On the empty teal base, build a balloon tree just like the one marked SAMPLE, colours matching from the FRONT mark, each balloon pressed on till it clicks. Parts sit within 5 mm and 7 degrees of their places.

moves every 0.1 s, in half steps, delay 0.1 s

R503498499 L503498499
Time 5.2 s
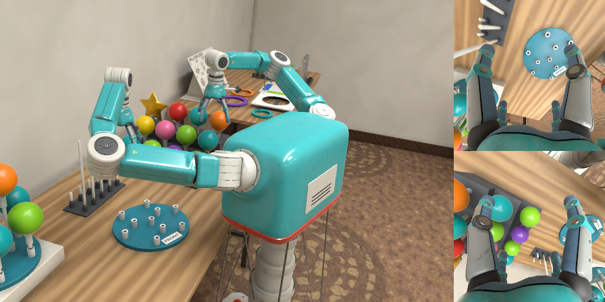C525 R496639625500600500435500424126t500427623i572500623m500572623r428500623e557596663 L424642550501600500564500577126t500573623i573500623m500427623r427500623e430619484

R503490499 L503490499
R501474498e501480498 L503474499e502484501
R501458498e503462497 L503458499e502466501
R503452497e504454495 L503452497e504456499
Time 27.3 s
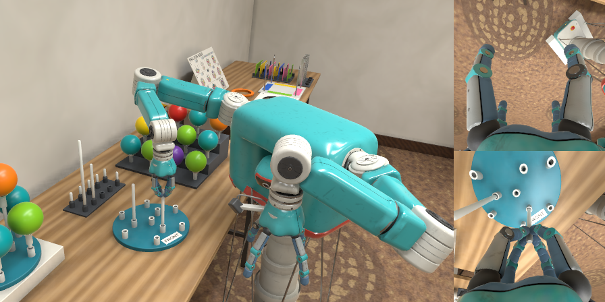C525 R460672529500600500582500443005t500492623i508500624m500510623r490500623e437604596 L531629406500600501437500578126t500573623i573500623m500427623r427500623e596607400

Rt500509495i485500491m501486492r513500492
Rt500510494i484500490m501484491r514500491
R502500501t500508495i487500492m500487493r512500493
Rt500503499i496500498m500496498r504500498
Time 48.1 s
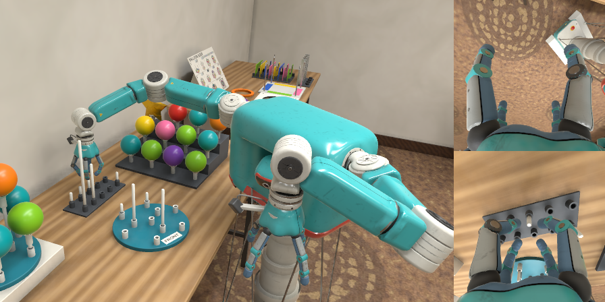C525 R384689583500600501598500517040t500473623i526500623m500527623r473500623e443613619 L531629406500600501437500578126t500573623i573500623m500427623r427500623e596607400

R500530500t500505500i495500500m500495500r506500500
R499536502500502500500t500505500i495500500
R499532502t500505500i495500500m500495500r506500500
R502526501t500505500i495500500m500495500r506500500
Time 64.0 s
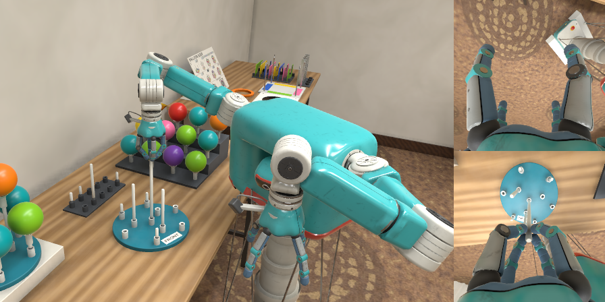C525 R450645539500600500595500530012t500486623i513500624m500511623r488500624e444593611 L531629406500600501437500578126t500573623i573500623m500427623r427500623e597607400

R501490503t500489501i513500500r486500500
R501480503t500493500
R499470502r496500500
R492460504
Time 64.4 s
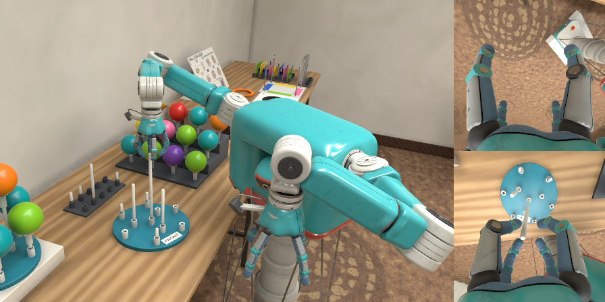C525 R450642539500600500595500530038t500474623i526500623m500525623r474500623e444593611 L531629406500600501437500578126t500573623i573500623m500427623r427500623e597606400

R481456510t500499500
R457464525
R431476539
R420500545
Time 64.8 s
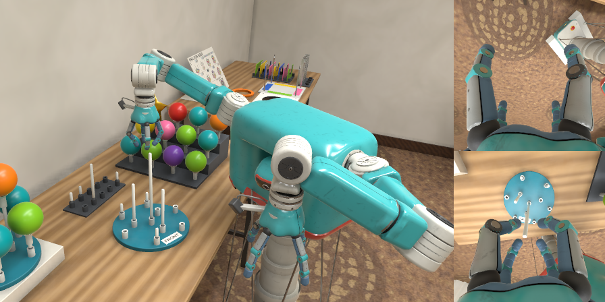C525 R443634543500600500595500530040t500473623i527500623m500526623r473500623e445591613 L531629406500600501437500578126t500573623i573500623m500427623r427500623e597606400

R418522545
R420538544
R423546542e507512522
R424548539499502502500
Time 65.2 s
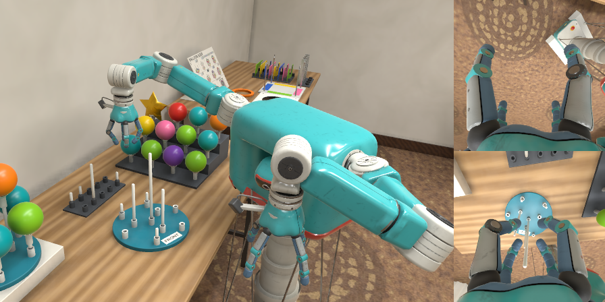C525 R425640553500600500595500530040t500473623i527500623m500526623r473500623e447595620 L531629406500600501437500578126t500573623i573500623m500427623r427500623e597606400

R423546536
R422548538
R421546537
R424544534
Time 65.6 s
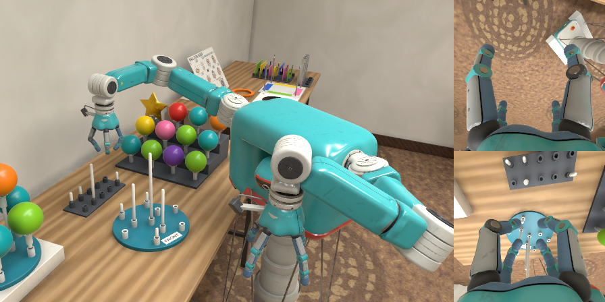C525 R407651561500600500596500529040t500473623i527500623m500526623r473500623e447598622 L531629406500600501437500578126t500573623i573500623m500427623r427500623e597607400

R430542530
R450538520
R472532513
R489516507
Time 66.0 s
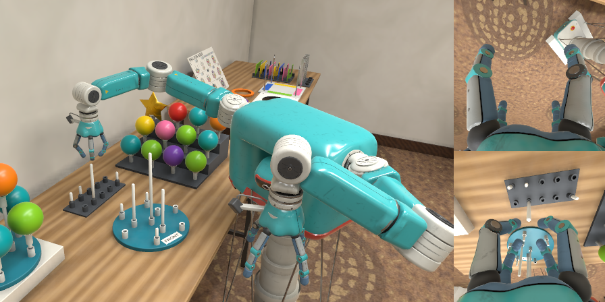C525 R394661566500600500596500529040t500473623i527500623m500526623r473500623e444603619 L531629406500600501437500578126t500573623i573500623m500427623r427500623e597607400

hold
hold
hold
hold
hold
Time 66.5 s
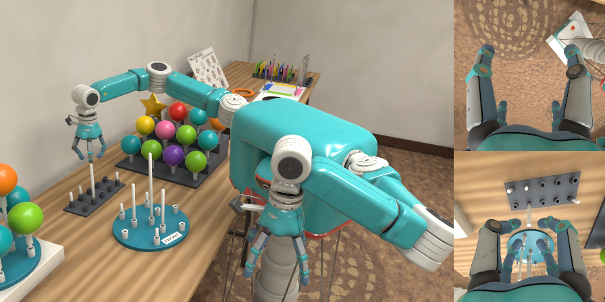C525 R393662567500600500596500529040t500473623i527500623m500526623r473500623e444604618 L531629406500600501437500578126t500573623i573500623m500427623r427500623e597607400

R502514501t500506500i494500500m500495500r505500500
R503532499498500499500
R504538499r505500500
R504534501t500506500i494500500m500495500r505500500
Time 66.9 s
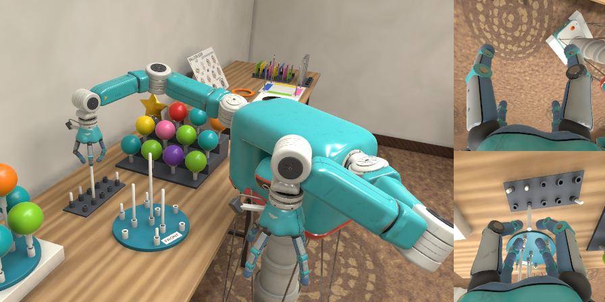C525 R393667567500600500596500529031t500478623i523500624m500523623r477500623e443605618 L531629406500600501437500578126t500573623i573500623m500427623r427500623e597607400

R502528501t500505500i494500500m500495500r505500500
R502520501t500505500i494500500m500495500r505500500
R500510500t500506500i494500500m500495500r505500500
Rt500505500i494500500m500495500r505500500
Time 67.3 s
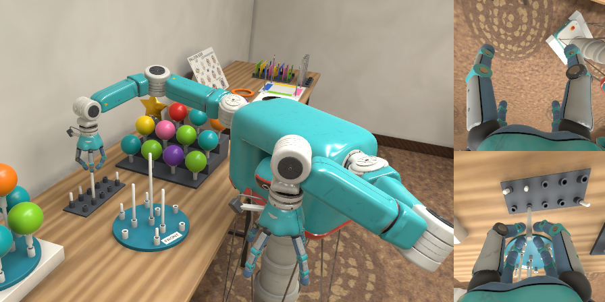C525 R393673567500600500596500529021t500484623i517500624m500518623r482500623e443607618 L531629406500600501437500578126t500573623i573500623m500427623r427500623e597607400

Rt500505500i494500500m500495500r506500500
Rt500506500i493500499m500495500r506500500
Rt500505500i493500499m500495500r506500500
Rt500506500i494500500m500494500r506500500
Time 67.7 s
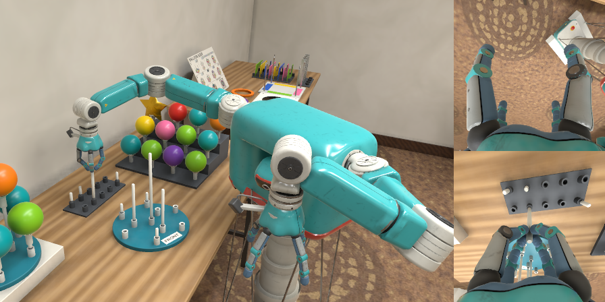C525 R393673567500600500596500529009t500490624i510500624m500513623r488500624e443607618 L531629406500600501437500578126t500573623i573500623m500427623r427500623e597607400

Rt500502499i498500499m500498499r503500499
Rt500506496i492500495m500492495r509500495
R501492503t500510493i486500490m500486491r515500490
R502480501t500512492i482500488m500483489r518500488
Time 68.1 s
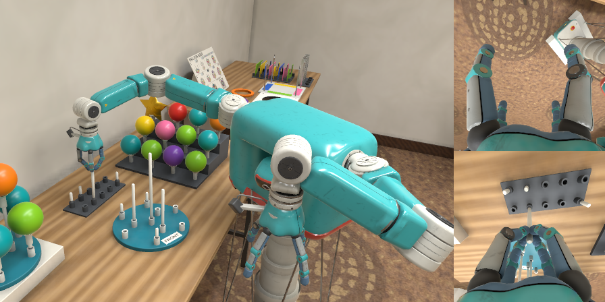C525 R393673567500600500596500529006t500492623i508500624m500511623r489500624e443607618 L531629406500600501437500578126t500573623i573500623m500427623r427500623e597607400

R502466501t500511493i483500489r517500489
R502458501t500510494i484500490r517500490
R516462497
R544476490m500484491
